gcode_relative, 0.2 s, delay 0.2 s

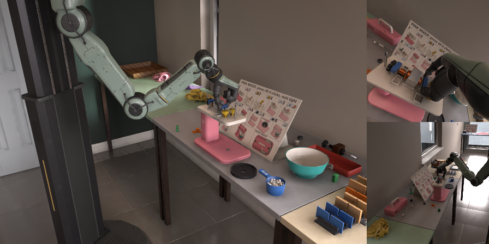R 534 386 1033, -5 4 -100, 53 85 0, 14, tips 21 33 148, 30 78 150, 8 54 75, -14 52 67. Base. Camera 1115 -917 1549, -48 79 -39, 86 51 -3

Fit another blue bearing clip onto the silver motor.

G91 G1 X0.2 Y-0.3 Z-2.5 A0.0 B0.0 C0.0 S0.6
